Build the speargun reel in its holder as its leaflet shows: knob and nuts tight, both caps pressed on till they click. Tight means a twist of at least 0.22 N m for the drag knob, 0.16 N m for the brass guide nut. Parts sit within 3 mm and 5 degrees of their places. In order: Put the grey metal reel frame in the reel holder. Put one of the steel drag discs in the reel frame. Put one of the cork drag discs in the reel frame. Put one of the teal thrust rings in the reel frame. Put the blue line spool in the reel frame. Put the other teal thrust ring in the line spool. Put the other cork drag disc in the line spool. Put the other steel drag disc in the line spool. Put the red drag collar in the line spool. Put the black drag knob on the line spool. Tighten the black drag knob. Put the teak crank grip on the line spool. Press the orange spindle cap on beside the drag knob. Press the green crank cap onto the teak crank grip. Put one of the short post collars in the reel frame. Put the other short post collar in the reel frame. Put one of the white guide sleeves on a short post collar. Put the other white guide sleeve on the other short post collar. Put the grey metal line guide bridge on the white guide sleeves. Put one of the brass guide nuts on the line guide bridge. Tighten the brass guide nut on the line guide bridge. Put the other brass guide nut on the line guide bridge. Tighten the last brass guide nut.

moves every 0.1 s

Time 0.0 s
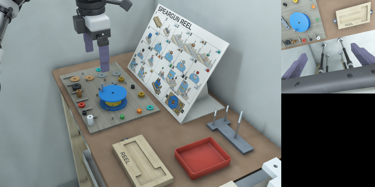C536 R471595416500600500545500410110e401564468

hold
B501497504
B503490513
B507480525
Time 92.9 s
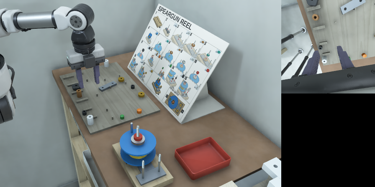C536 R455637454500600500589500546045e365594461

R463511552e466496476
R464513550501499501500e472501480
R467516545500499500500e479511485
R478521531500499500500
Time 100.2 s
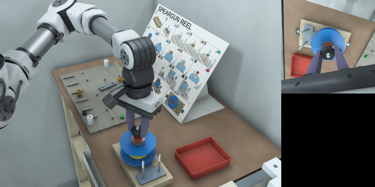C536 R498635390499600499425500566031e443581463

R501501500500560500500
R501501500499561500500
R500501500499561500500
R500501500499560500500e504507499
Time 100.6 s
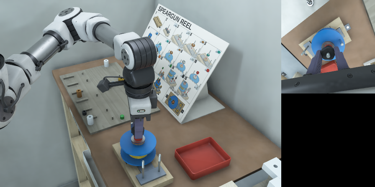C536 R498635391499600500498500600031e447589464

R501501499500560500500
R501501499499560500500e501498499
R501501499499561500500e500499500
R501501499499560500500e500500500
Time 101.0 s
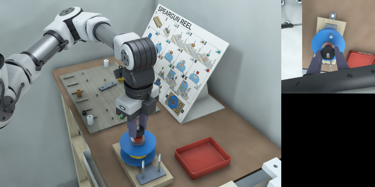C536 R498635391499600502573500568031e447589463

R501501499499560500500e499498500
R501501499499560500500
R501501499499561500500e499501501
R501501499499561500500e499502501
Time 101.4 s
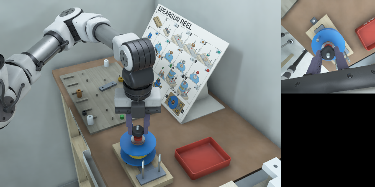C536 R498635391500600502600500492031e447590464

R501501499499560500500
R501501499499560500500e500506501
R500501499499560500500e498501501
R500501499499560500500
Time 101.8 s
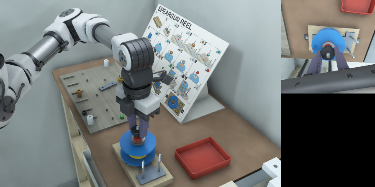C536 R498635391501600501562500421031e447590464

R500501499500560500500e499500500
R500501499500561500500e499500500
R500501499500561500500
R500501499500560501500
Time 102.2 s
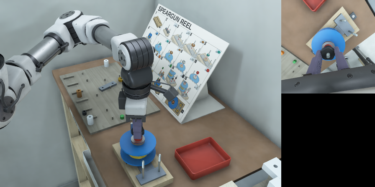C536 R498635391502600500483501402031e447592464

R500501499499556501500
R500501499500537500500
R500501500500516500500
hold
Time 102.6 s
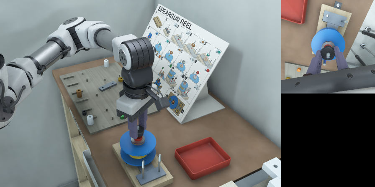C536 R498635391501600500443500418031e448597464

hold
R500501500500499500515
R500501500500499500510
hold
hold
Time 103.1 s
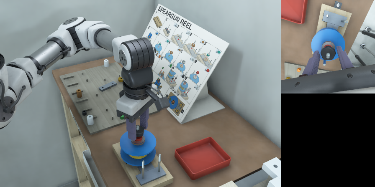C536 R498635391501600500443500418046e448597464

R500500500500496500500
R500497500500477501500
R500495500500455501500
R500496501500442501500
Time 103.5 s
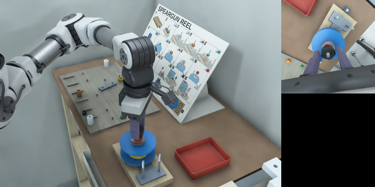C536 R498634391500600500470500405041e448594464

R500499500500439501500
R500500501500439501500
R500500500500439500500
R500499500500440500500
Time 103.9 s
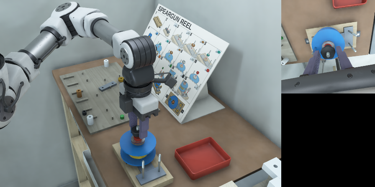C536 R498634391500600500561500421041e445585464

R500500500500440500500
R500500500500439500500
R500500500500439500500
R500499500500440500500e497489497
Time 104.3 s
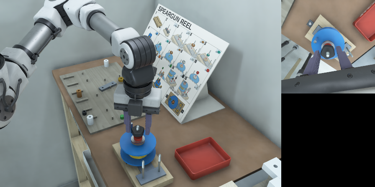C536 R498634391500600500598500482041e442575462

R500500500500440500500e501503501
R500500500500439500500e501504501
R500500500500439500500e501502500
R500500500500439500500e499499500
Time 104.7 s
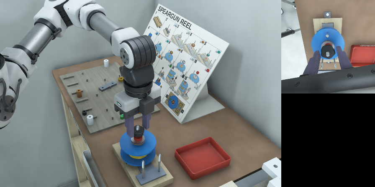C536 R498634391500600500572500570041e442576462

R500500500500440500500e500502501
R500500501500440500500e499500500
R500500500500439500500e500501500
R500500500500439500500e500498499
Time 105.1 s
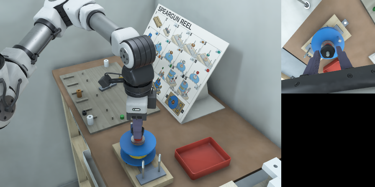C536 R498634391500600500495500600041e442576462

R500500500500439501500e501501500
R500500500500439501500e501499499
R500500500500440500500e501502500
R500500500501440500500e500499500
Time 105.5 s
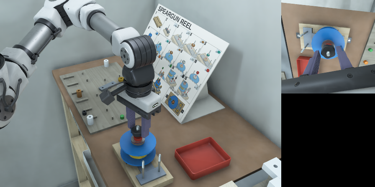C536 R498634391500600500429500571041e442576462

R500500500501439500500e499495499
R500500500500439500500e500497498
R500500500500443500460
R500500500500463500500e498493498
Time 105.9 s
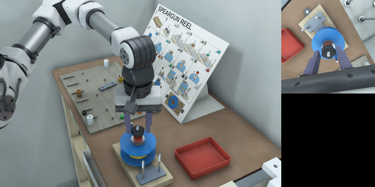C536 R498634391500600500401500488041e441574461

R500500500
R500500500500497500500
hold
hold
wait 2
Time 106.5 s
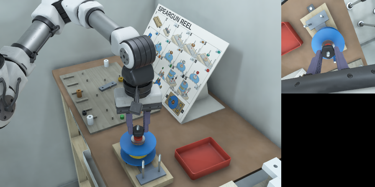C536 R498634391500600500402500481031e441573461

R500500500500524500500
R500500499500548500500
R500500499499560500500e508527506
R500500499499560500500
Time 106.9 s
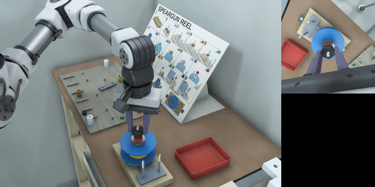C536 R498634391500600500406500533031e443579463

R500501499500561500500
R500501499500561500500e509526503
R500501500500561501500
R501500500500561501500e505512501
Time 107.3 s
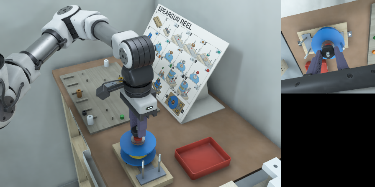C536 R498634391500600500462500592031e446589464

R500501500500561500500e501503500
R500501499500560500500
R500500499500560500500e500499500
R500501500499561500500e500500499
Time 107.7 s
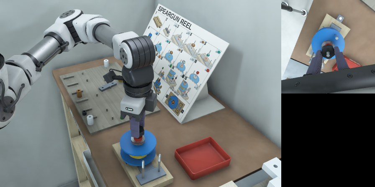C536 R498634391500600500544500590031e447590464

R500500500500561500500e498495500
R500500500500561500500e500500500
R500501500499561500500e501505500
R500500500500561500500e500500500
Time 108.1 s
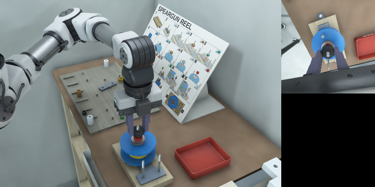C536 R498634391500600500596500527031e447590464

R500500499500561500500e501501500
R500501500500560500500e498495500
R501501500500560500500e500499500
R501501500500561500500e501502500
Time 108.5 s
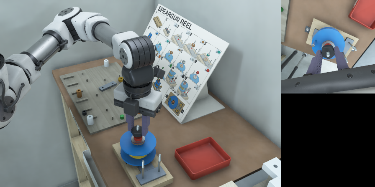C536 R498634391500600500584500446031e446589464

R501501500500561500500e500500500
R500501500499561500500
R500500500500561500500e500500500
R501500500500561500500e501501500
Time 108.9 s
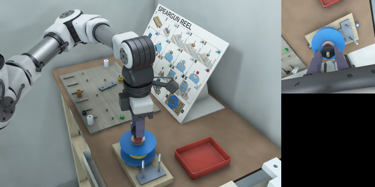C536 R498634391500600500525500403031e447591464

R501500499499561500500
R500500499500557500500
R500501499500537500500
R500500499500515500500
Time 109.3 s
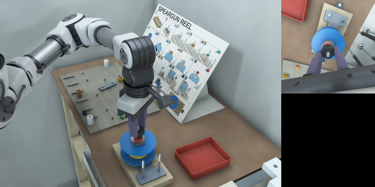C536 R498634391500600500445500416031e448594464

hold
hold
R501500500499500500515
R501500500500500500510
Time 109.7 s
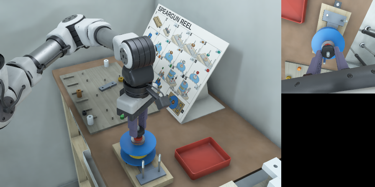C536 R498634391500600500443500418031e448595464

R501500499500500500500
hold
R500500500499496500500
R499500501500476500500
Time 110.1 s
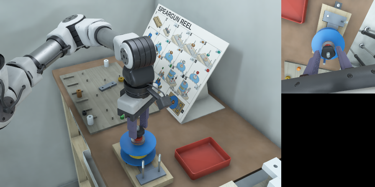C536 R498634391500600500447500415041e448595464

R499500501500455500500
R500500500500442500500e492476499
R500500500500440500500
R500500500500439500500
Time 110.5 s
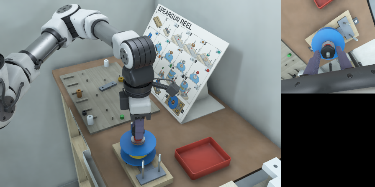C536 R498634391500600500522500402041e445587464

R500500500500439500500
R500500500500439500500
R500500500500439500500
R500500500500440500500e495484496
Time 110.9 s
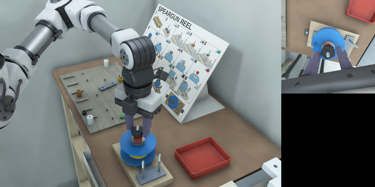C536 R498634391500600501588500453041e443577462

R500500500500440500500e498493498
R500500500500439500500e499500501
R500500500500439500500e500501501
R500500500500440500500e500501500
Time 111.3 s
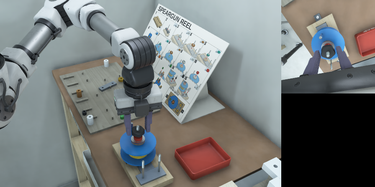C536 R498634391500600500594500534041e442576462

R500500500500440500500e500500500
R500500500500439500500e500500500
R500500500500439500500e500500500
R500500500500439500500e500500500
